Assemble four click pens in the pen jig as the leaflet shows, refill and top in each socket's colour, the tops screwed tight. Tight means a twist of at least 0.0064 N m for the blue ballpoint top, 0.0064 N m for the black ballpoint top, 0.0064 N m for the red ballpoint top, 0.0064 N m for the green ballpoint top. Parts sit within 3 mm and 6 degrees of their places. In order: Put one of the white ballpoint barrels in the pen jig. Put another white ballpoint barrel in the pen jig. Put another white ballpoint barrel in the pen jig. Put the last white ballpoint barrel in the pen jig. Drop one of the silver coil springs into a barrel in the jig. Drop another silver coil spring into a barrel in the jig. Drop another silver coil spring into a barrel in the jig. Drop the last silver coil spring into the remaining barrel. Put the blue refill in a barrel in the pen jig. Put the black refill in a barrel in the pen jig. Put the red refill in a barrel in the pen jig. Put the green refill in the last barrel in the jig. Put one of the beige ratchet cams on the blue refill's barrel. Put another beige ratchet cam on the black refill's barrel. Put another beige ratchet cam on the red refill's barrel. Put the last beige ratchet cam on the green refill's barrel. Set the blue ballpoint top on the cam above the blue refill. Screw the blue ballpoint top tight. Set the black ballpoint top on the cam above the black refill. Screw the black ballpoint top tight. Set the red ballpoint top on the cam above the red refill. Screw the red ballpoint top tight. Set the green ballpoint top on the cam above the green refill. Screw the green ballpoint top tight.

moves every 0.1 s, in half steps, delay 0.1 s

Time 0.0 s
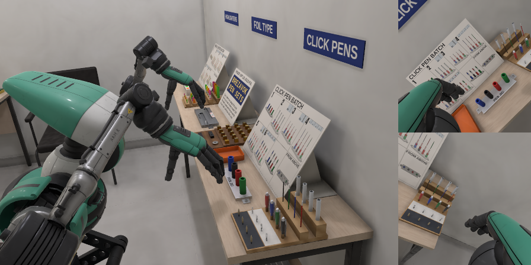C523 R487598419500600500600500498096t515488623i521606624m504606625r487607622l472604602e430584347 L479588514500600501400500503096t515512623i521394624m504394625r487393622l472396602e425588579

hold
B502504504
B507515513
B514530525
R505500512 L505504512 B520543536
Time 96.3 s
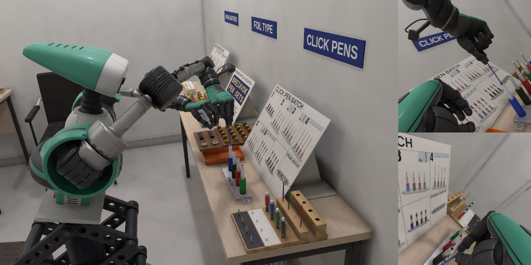C523 R515610523510599489540486410000t515539625i517553626m506544569r490541562l479540556e468561473 L500625560551574455437567540008t515465625i521442625m504441626r488441622l472439610e384598623

R500544500e521530494
R500532500e514522498
R500526500e512520497
R498526500
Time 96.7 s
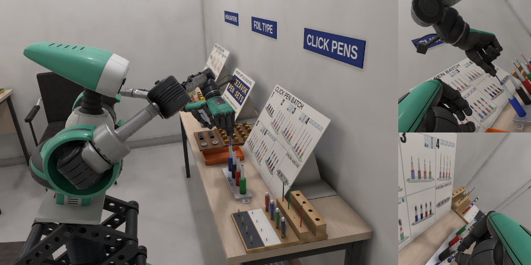C523 R515620523510599489540486410000t515539625i517553626m506544569r490541562l479540556e472567472 L500625560551574455437567540008t515465625i521442625m504441626r488441622l472439610e384599623

R498528500
R500524500
R500518500
hold
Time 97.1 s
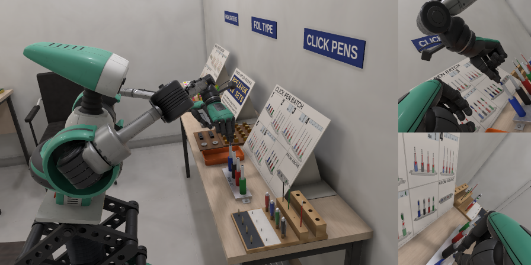C523 R515625523510599489540486410000t515539625i517553626m506544569r490541562l479540556e474570472 L500625560551574455437567540008t515465625i521442625m504441626r488441622l472439610e384599623

hold
hold
hold
Ri500496499
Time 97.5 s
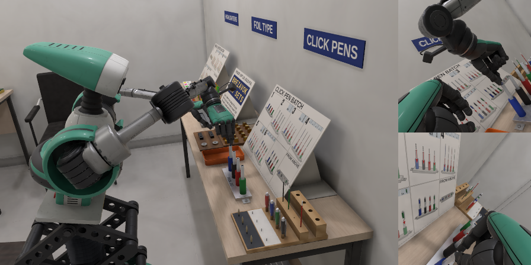C523 R515626523510599489540486410000t515539625i517553626m506544569r490541562l479540556e474570472 L500625560551574455437567540008t515465625i521442625m504441626r488441622l472439610e384599623

R500500500t500501500i500499500
Rt500499500i500501500
Rt500498500i500501500
Rt500498500i500502500
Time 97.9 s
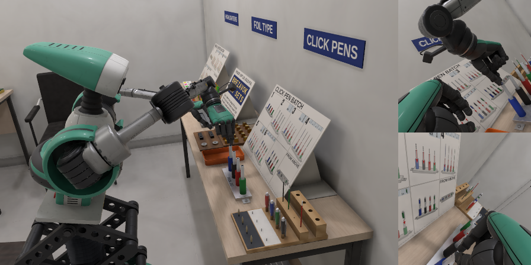C523 R515626523510599489540486410000t515538625i516553626m506544569r490541562l479540556e474570472 L500625560551574455437567540008t515465625i521442625m504441626r488441622l472439610e384599623

R500498498t500498499i499505500
R501484494t500495500i499511500m500500501r500500501
R505468489t500489499i498518499m500500503r500500502l500500502
R513468473500504502500t500487500i498519500m500500504l500499502
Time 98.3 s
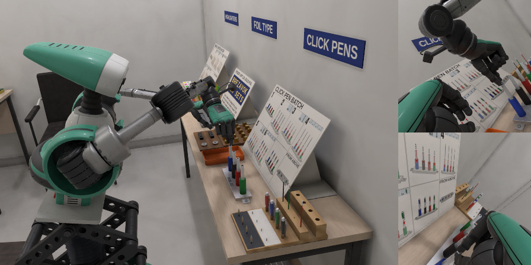C523 R515625523510599489540486410000t515534624i516555627m506544569r490541562l479540556e474570471 L500625560551574455437567540008t515465625i521442625m504441626r488441622l472439610e384599623

R523478456500506502500t500492500i499510500m500500502r500500502l500499503
R535490438502508502500t500497500i500503500m500500502r500500502l500500501
R543496424502508502500l501500501e515488441
R548500413500510502500m500500502r500499501e504476444
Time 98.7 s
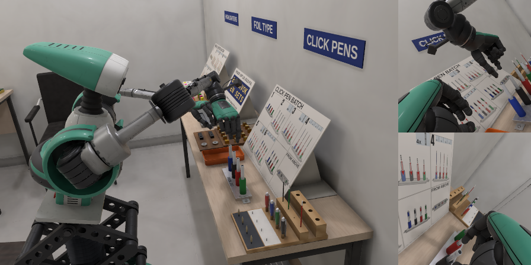C523 R519620515508599489537487408019t515523624i515571626m506544573r490541565l478539559e476568465 L500625560551574455437567540008t515465625i521442625m504441626r488441622l472439610e384599623

R549498407500510502500e498470443
R551498405502512502500e503482442
R551498405502512502500e507494442
R551502405500512502500e508504445
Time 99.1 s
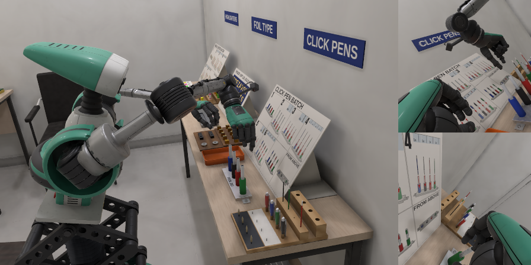C523 R531620495506599490530488405019t515523624i515570626m506543574r490540566l479539559e477563450 L500625560551574455437567540008t515465625i521442625m504441626r488441622l472439610e384599623

R553500405500510502500e508506449
R553498405500512502500e506508452
R551500405500512502500e505510458
R549504411500512502500e502510464
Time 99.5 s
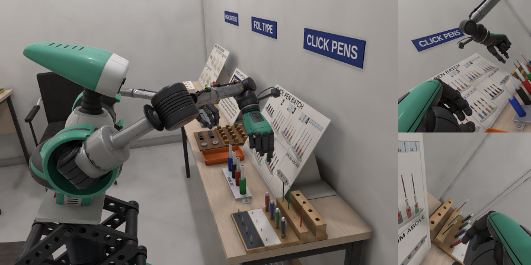C523 R541620476503599490522489403019t515523624i515570626m506543574r490540566l479539559e479565441 L500625560551574455437567540008t515465625i521442625m504441626r488441622l472439610e384599623

R541510420500510502500
R529516445
R516520470
R507514489
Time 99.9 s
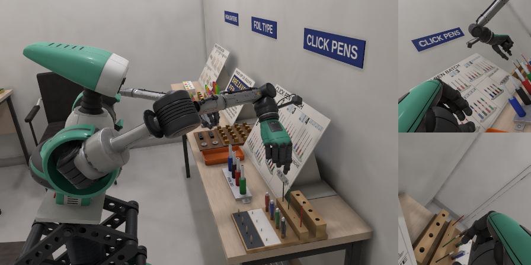C523 R549623462501599490517490402019t515523624i515570626m506543574r490540566l479539559e480568436 L500625560551574455437567540008t515465625i521442625m504441626r488441622l472439610e384599623

hold
hold
hold
R496514500t500505500i500495500
R496526500
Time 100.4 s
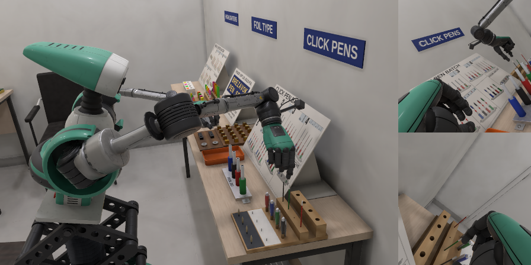C523 R550624461502599489517489402019t515523624i515570626m506543574r490540566l479539559e480568436 L500625560551574455437567540008t515465625i521442625m504441626r488441622l472439610e384598623

R496528500i500494500
R498518500t500504500i500494500
R498508500t500504500i500495500
Rt500504500
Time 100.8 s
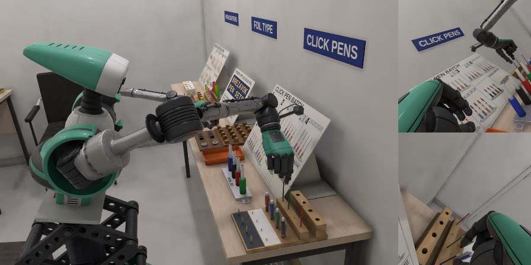C523 R549629461502599489517489402010t515528624i515564626m506543574r490540566l479539559e481570435 L500625560551574455437567540008t515465625i521442625m504441626r488441622l472439610e384599623

R498500502t500502499i500496499
Rt500503499i501496499m500500498r500501498l500500498
Rt500501500i500501500m499500500r500500501l500500501
Rm500500501r500500501l500500501
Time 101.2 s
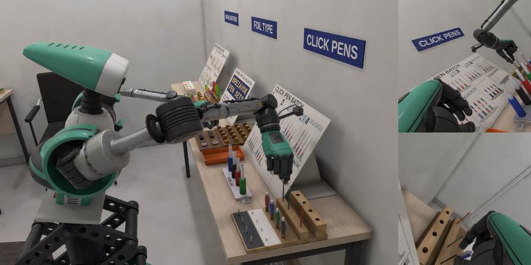C523 R549630461502599489517489402004t515532624i516559625m506544574r490540565l479539559e481570435 L500625560551574455437567540008t515465625i521442625m504441626r488441622l472439610e384599623

Rm500500501
R500498498i500501500
hold
hold
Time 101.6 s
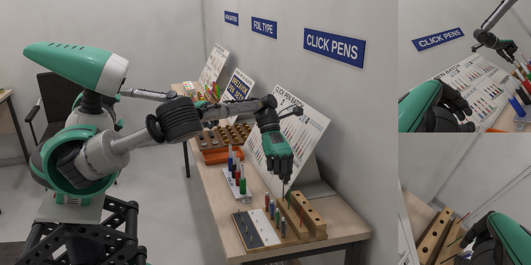C523 R549629461502599489517489402004t515533624i516561625m506544575r490540566l479539560e481570435 L500625560551574455437567540008t515465625i521442625m504441626r488441622l472439610e384599623

hold
R500500500
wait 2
Rt500504500i500496500
hold
Rt500504500i500496500
Rt500504500i501496500
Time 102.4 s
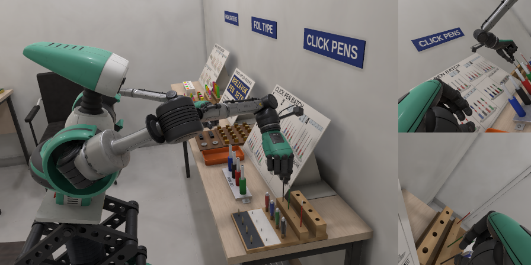C523 R549630461502599489517489402000t515535624i516558625m506544575r490540566l479539560e481570435 L500625560551574455437567540008t515465625i521442625m504441626r488441622l472439610e384599623

Rt500504500i501496500
Rt500504500i501495500
hold
Rt500503499i500497499m500500499r500500499l500500499
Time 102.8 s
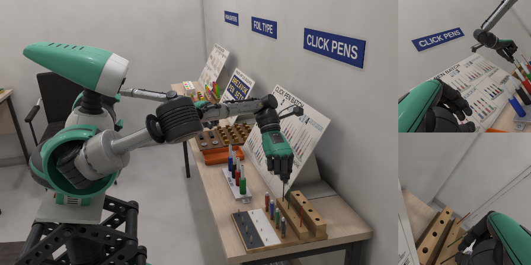C523 R549630461502599489517489402000t515539624i517555626m506544574r490540566l479539560e481570435 L500625560551574455437567540008t515465625i521442625m504441626r488441622l472439610e384599623

Ri500497498m500500497r500500497l500500498
Rt500506498i500495498l501500497
Rm500500497r500500497
hold
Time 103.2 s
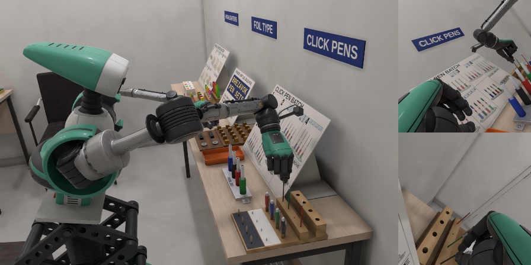C523 R549630461502599489517489402000t515539624i516554625m506544572r490540564l478539558e481570435 L500625560551574455437567540008t515465625i521442625m504441626r488441622l472439610e384599623

hold
R500496500t501504499m500500499r500501499l500501499
R500488500
R500472500
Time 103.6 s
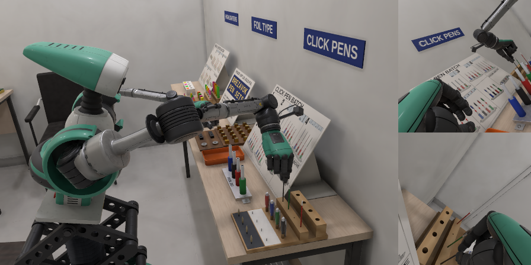C523 R549629461501599489517489402000t515540624i516554626m506544570r490540562l479540556e481570435 L500625560551574455437567540008t515465625i521442625m504441626r488441622l472439610e384599623

R498454500
R498428500e487470507
R498408502e482464512
R495394507e482462518
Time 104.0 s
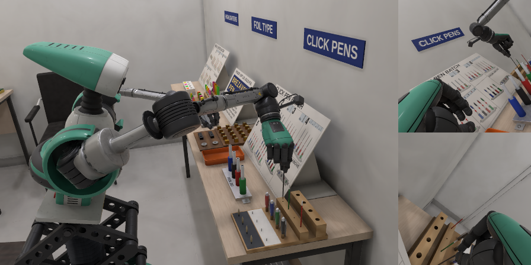C523 R549618461502599489517489402000t515539624i516554626m506544570r490541562l479540556e479567435 L500625560551574455437567540008t515465625i521442625m504441626r488441622l472439610e384598623

R488398517e481466522
R471422545500494498500
R453460573500488498500
R441486592500486500500
